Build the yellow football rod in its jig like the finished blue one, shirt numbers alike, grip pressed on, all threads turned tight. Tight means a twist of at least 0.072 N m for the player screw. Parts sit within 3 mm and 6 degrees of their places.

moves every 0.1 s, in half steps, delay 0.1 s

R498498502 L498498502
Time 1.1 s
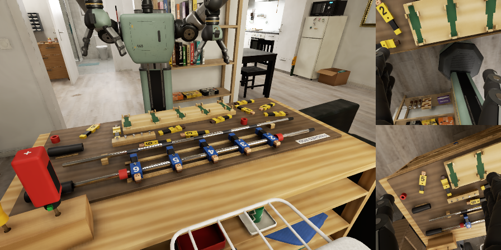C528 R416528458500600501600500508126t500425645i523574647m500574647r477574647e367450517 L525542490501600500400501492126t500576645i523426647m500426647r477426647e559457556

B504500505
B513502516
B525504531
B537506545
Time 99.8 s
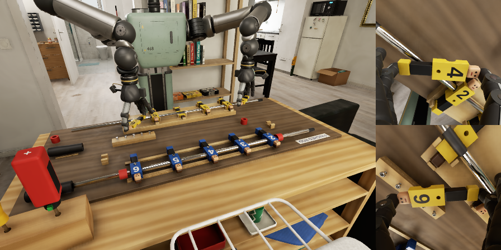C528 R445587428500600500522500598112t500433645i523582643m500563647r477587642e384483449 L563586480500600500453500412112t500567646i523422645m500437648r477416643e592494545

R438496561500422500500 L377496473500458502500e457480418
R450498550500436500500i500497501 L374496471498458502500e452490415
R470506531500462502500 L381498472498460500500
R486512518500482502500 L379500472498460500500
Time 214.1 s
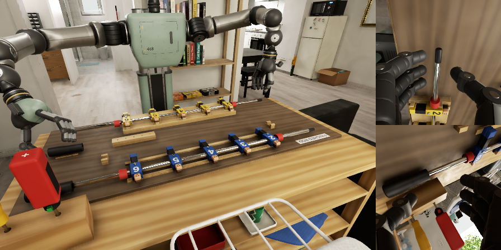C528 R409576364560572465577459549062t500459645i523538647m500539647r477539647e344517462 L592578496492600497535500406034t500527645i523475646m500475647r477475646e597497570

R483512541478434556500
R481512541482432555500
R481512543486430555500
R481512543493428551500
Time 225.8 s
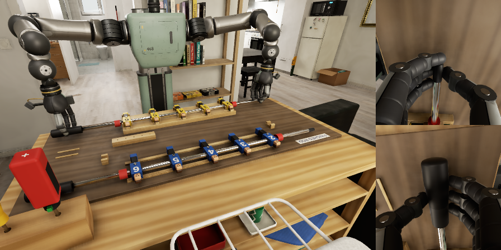C528 R382593418503600501465500594024t500478644i523521646m500520646r477519646e335505472 L591593496492600497535500406008t500513644i523501643m500487647r477487647e598501568

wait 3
Rt500521491i500488496m500488496r500489496 L501498504t500492497m500505498r500505498
R500500502t500499500i500499500m500499500r500499500 Lt500501500m500501500r500501500
Ri500501500m500501500r500501500 Li500499500m500499500r500499500
hold
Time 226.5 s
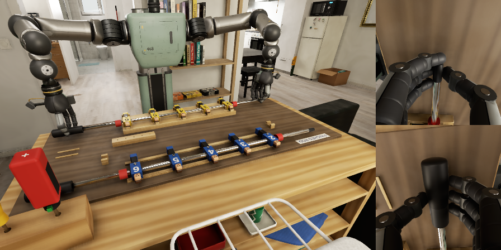C528 R382593418503600501465500594026t500477644i523522647m500521647r477520646e335505472 L592593496492600497535500406009t500514644i523501643m500486647r477486647e598501568

Rt500501500i500501500m500501500r500501500 Lt500501500i500498500m500499500r500499500
Rt500500499i500501500m500501500r500501500 Li500498501m500499500r500499500
Rt500496500i500505500m500505500r500505500 Lt500505500i500494501m500495500r500495500
Rt500490501i500510500m500511500r500512500 Lt500509500i500484502m500492499r500493499
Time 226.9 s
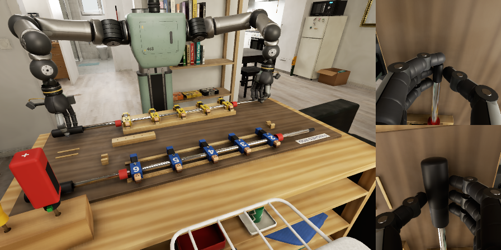C528 R382594418503600501465500594029t500475644i523523647m500522647r477522647e335505472 L592593496492600497535500406013t500515644i523499643m500485648r477485647e598502568

Rt500485501i500511500m500512500r500513500 Lt500512500i500479502m500490499r500490499
R498494502t500486501i500511500m500512500r500513500 L502496502t500513501i500478503m500490500r500489500
R500478502t500487501i500511500m500511500r500511500 L508482500t500513500i500482502m500489500r500488500
R502460500t500488500i500511500m500512500r500511500 L518462498t500513500i500485501m500489500r500488500
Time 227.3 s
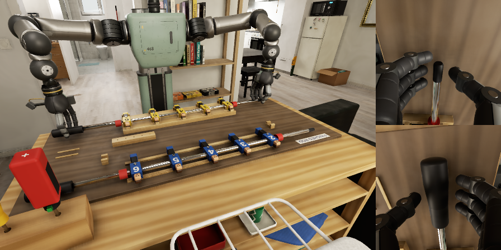C528 R382593419503600501465500594053t500463645i523534647m500534647r477534647e335505472 L592593496492600497535500406033t500526645i523480646m500475647r477475646e598501568

R508438482t500489500i500511500m500511500r500510500e516468488 L534442488t500513500i500486500m500488500r500488500
R513426466t500493500r500507500e530446479 L547428479t500513500i500487500m500488500r500489500
R514420462e536434479 L542420476t500513500i500487500m500488500r500489500
R510426471t500499500e534438486 L531424483t500511500i500490500m500490500r500491500e487454472
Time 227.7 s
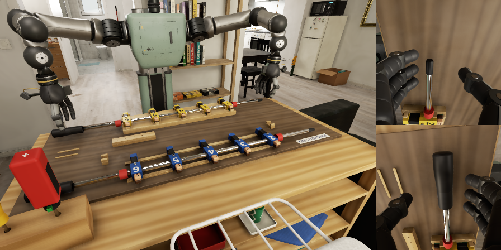C528 R384582415504600501465500594077t500452645i523547647m500547647r477546647e338499471 L599582494492600496535499406060t500540645i523462647m500462647r477461647e597498567

R505442485e525450494 L517438492t500506500e487454480
R500462498e514468499 L504458501e490466490
R498480502e506484501 L499480504
L498494502i500499500r500499500
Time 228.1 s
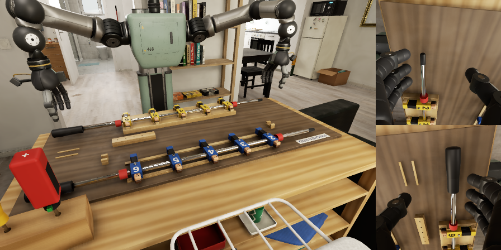C528 R385569410504600501465500594079t500451645i523548647m500548647r477547647e342489469 L604569491492600497535500406079t500549645i523453647m500453647r477453647e595489564

hold
hold
hold
hold
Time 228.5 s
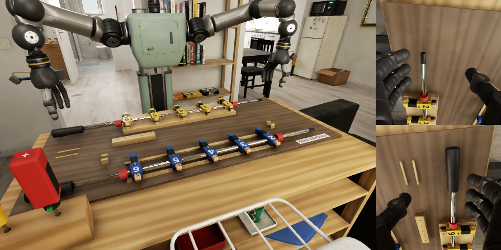C528 R385569410503600501465500594079t500451645i523548647m500548647r477547647e343488469 L604569491492600497535500406079t500549645i523452647m500452647r477452647e594489564

hold
hold
R498500502
hold
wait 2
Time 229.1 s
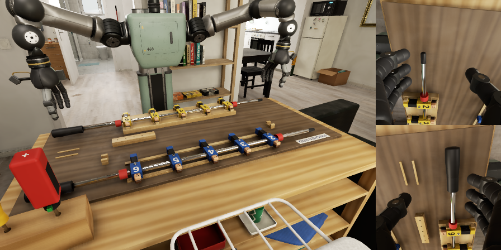C528 R385569410503600501465500594079t500451645i523548647m500548647r477547647e342488470 L603568491492600497535500406079t500549645i523452647m500452647r477452647e594489564

L498498502t500502500i500497500m500498500r500497500
Lt500508502i500487500m500492501r500487500
Lt500514502i500466495m500483501r500466495
Lt500521501i500454486m500478500r500454486
Lt500519499i500460483m500482499r500461483
Lt500513498r500477486
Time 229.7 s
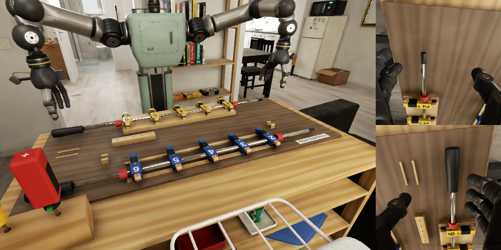C528 R385569410503600501465500594079t500451645i523548647m500548647r477547647e342488470 L603568491492600497535500406109t500563647i523421643m500436648r477421643e594489564

Li500491493m500497499
Lr500496497
Li500499499
L494500501500490502500t500498500m500503500
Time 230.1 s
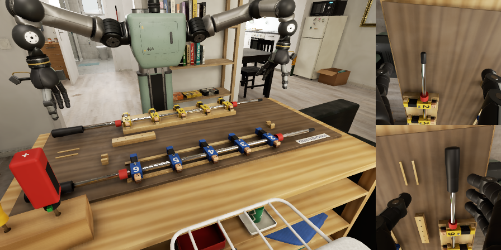C528 R385569410503600501465500594079t500451645i523548647m500548647r477547647e342488470 L603568491492600497535500406126t500575645i523399631m500426647r477398629e594489564

L488504501498474509500t500494500m500507500
L480508501498454517500t500491500m500509500
L472512502498434525500t500490499m500510499
L467514501501422531500t500491499m500510499
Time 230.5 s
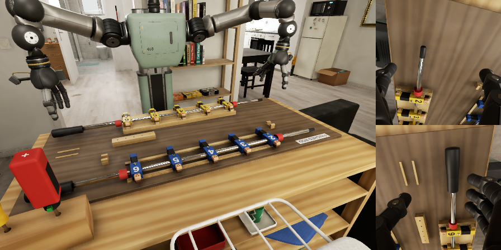C528 R385569410504600502465500594079t500451645i523548647m500548647r477547647e342488470 L601569491486599494552502415118t500569646i523399631m500433647r477397629e595491566

L465514500504418536500t500492499m500510499e507528531
L463514500509418539500t500493500m500510500
L463514500511420539500t500494500m500511500
L463516500516422542500t500493500m500511501
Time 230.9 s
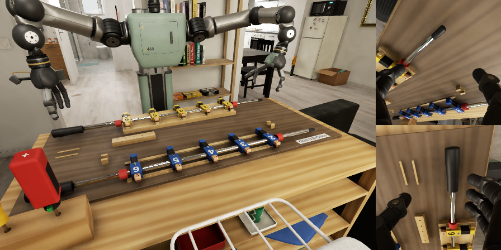C528 R385569410503600501465500594079t500451645i523548647m500548647r477547647e342488470 L593573490468593483588523459095t500559645i523399631m500446646r477397629e597498573

L463514500518424545500t500492499m500512500
L465514500522426544500t500491500m500512500
L465514500525428548500t500491500m500512500
R498498502 L463516498528430551500t500491500m500510500
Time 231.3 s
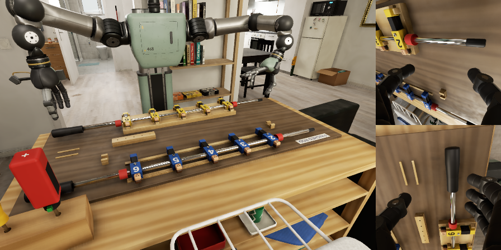C528 R385569410503600501465500594079t500451645i523548647m500548647r477547647e343488470 L585576489452583473583553516074t500552645i523399631m500460647r477397629e598507580

L463516500532432550500t500491500m500505500
L463516500534434552500t500491500m500504500
L461514501537436555500t500491500m500502500
L463516500538442557500t500490500
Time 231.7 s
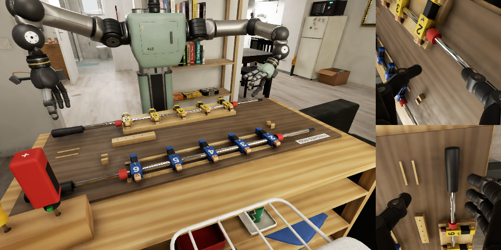C528 R385569410503600501465500594079t500451645i523548647m500548647r477547647e342488470 L577579489439570463539567563056t500542645i523399631m500469647r477397629e597513586

L463516500538446557500t500498499i500499499m500505499
L467514499537452553500t500493499i500501501m500513497r500504504
L471510500533460544500t500498500i500498498m500499500r500500499
L474510502523474530500t500497500i500498498m500501500r500500499
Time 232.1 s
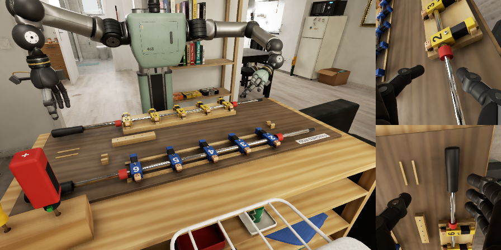C528 R385569411503600501465500594079t500451645i523548647m500548647r477547647e343488469 L569582488429554454483550585043t500535645i523400631m500474646r477398630e596516592

L473508500509488514500i500497497m500493501r500498498
L479506499i500497497m500496501
L490502500500500500500
hold
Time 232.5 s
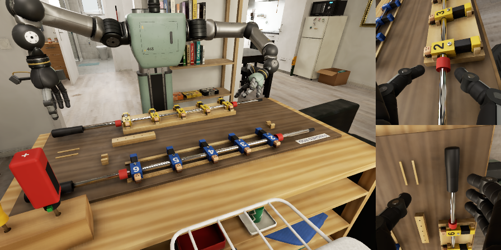C528 R385569411503600501465500594079t500451645i523548647m500548647r477547647e343488469 L564584487428549451467538587043t500533645i523400631m500472646r477397629e595517593

hold
L494516499
L489534496
L481540490
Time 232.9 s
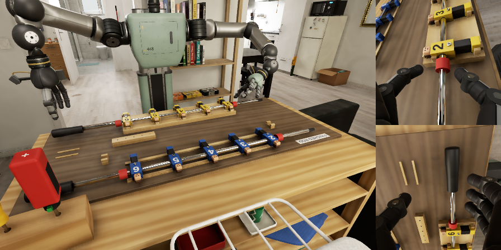C528 R385569411503600501465500594079t500451645i523548647m500548647r477547647e343488469 L564586487428549451467537587044t500532645i523400631m500470647r477397629e595517593

L477536487
L477524489
L482514492
L489506496
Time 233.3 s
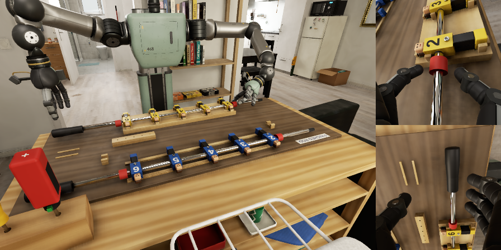C528 R385569410503600501465500594079t500451645i523548647m500548647r477547647e343488469 L559593484427549452467537587044t500532645i523400631m500470647r477397629e597518587

hold
hold
hold
Lt500497500i500498498m500504500
Lt500494500m500507500
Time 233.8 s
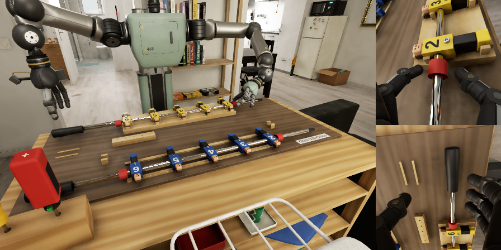C528 R385569410503600501465500594079t500451645i523548647m500548647r477547647e343488470 L558594484428549451467537587044t500532645i523400631m500471647r477397629e597518587

Lt500490500m500510500
Lt500489500i500497497m500511500
Lt500490500m500505500
L500498502t500496500m500500499
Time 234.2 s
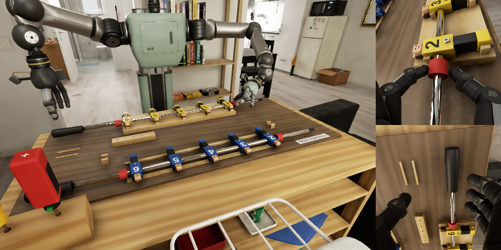C528 R385569410503600501465500594079t500451645i523548647m500548647r477547647e343488470 L558594484428549451467537587025t500523645i523401632m500480647r477397629e597518587

Lt500499499m500505498
Lt500497498i500498498m500512496r500503503
Lt500493498i500502501m500517495r500506505
Lt500491497i500505504m500517494r500506505
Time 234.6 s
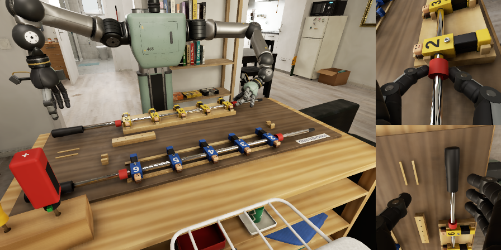C528 R385569410503600501465500594079t500451645i523548647m500548647r477547647e343488470 L558594484428549451467537587023t500522644i523402633m500481646r477399630e597518587

L496498501i500505504m500515495r500506505
Li500504503r500506505
Li500503502r500507505
L497498503r500507505
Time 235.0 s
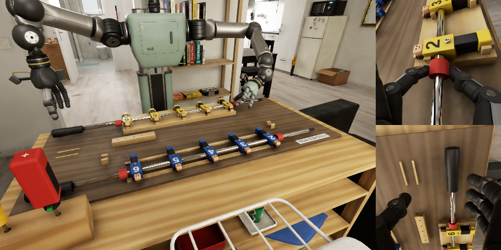C528 R385569410503600501465500594079t500451645i523548647m500548647r477547647e342488470 L558594483428549451467537587022t500521644i523409638m500482646r477406636e597518586

Lr500507504
Li500502501r500506504
hold
Li500503502r500504502
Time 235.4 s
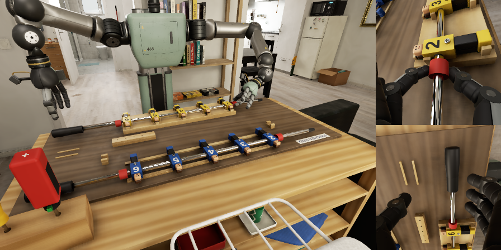C528 R385569410503600501465500594079t500451645i523548647m500548647r477547647e342488470 L558594483428549451467537587022t500521644i523412640m500482646r477414641e597518586

Lt500494498m500511496r500502501
Lt500498499i500501500m500504499r500499499
Lt500501500i500499499m500499500
Lr500498499
Lt500501500
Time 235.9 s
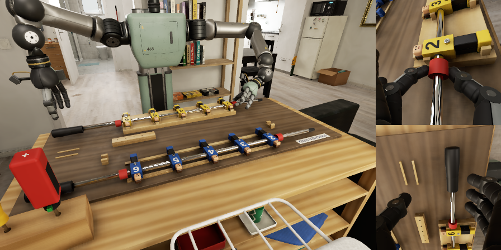C528 R385569410503600501465500594079t500451645i523548647m500548647r477547647e342488470 L558594484428549451467537587024t500522644i523414641m500480647r477415642e597518586

Lt500501500m500500499r500499500
Lt500504500m500498500
Lt500507500i500495497m500492499r500495497
L500496502t500509500i500490493m500490500r500490493
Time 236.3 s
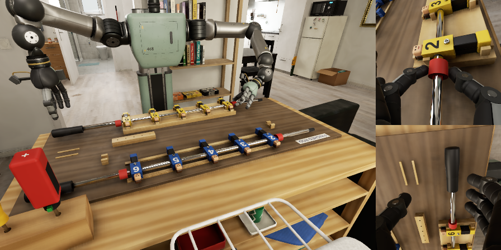C528 R385569410503600501465500594079t500451645i523548647m500548647r477547647e342488470 L558594484428549451467537587027t500523644i523413641m500479647r477413641e597518586

L509482510t500506500i500489492m500493500r500490493
L513462520i500491493r500494495
L505430521i500494495r500496497
L493406516i500496497r500496496
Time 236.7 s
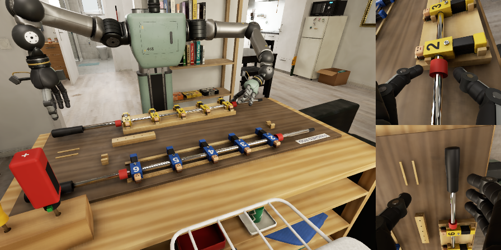C528 R385569410503600502465500594079t500451645i523548647m500548647r477547647e343488469 L559590485428549451467537587043t500531645i523401633m500470646r477405635e596518590

L492408508
L497424503
L500456500i500499499
L498484500
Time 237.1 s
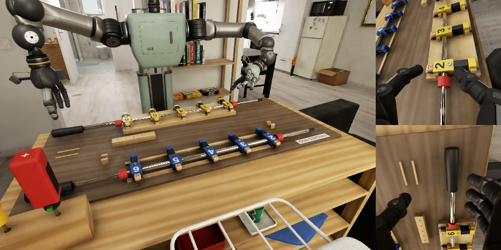C528 R385569411504600501465500594079t500451645i523548647m500548647r477547647e343488470 L558572488428549451467537587043t500531645i523398630m500470646r477405635e594517598

hold
hold
Lr500495496
hold
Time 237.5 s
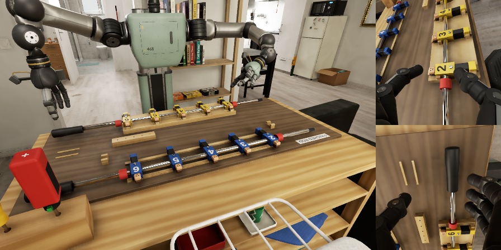C528 R385569410503600501465500594079t500451645i523548647m500548647r477547647e343488469 L558570488428549451467537587043t500531645i523398629m500470646r477405636e594517598

Lr500496497
Lr500496496
Lr500496496
hold
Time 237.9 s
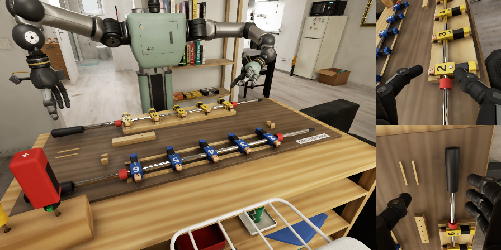C528 R385569410503600501465500594079t500451645i523548647m500548647r477547647e343488469 L558570487428549452467537587043t500531645i523398629m500470646r477400632e594517598

hold
hold
hold
hold
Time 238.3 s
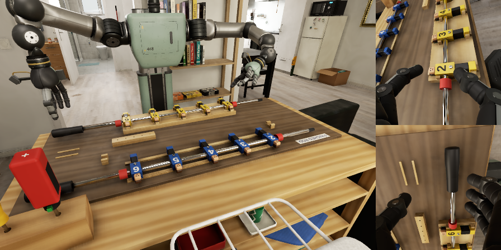C528 R385569410503600501465500594079t500451645i523548647m500548647r477547647e343488469 L558570487428549452467537587043t500531645i523398629m500470646r477397629e594517598

hold
hold
hold
hold
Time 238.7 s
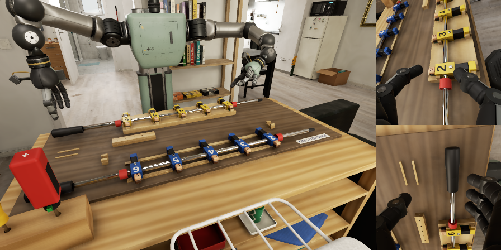C528 R385569410503600501465500594079t500451645i523548647m500548647r477547647e343488469 L558570487428549452467537587043t500531645i523398629m500470646r477397629e594517598

done
